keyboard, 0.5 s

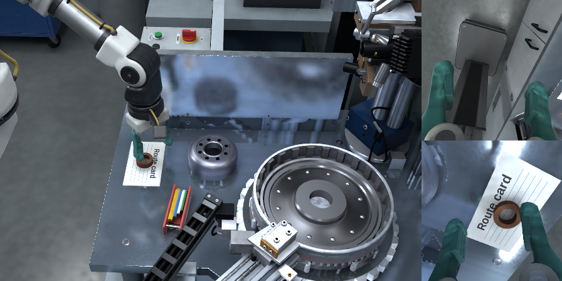R -113 728 712, 7 99 -8, -79 0 -62, 54. L -494 511 872, 0 100 0, 100 0 -3, 72. Camera 785, 1 71 71, 100 -1 0

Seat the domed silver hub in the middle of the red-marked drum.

R> d87 r19 s19 i4 j3 L> d1
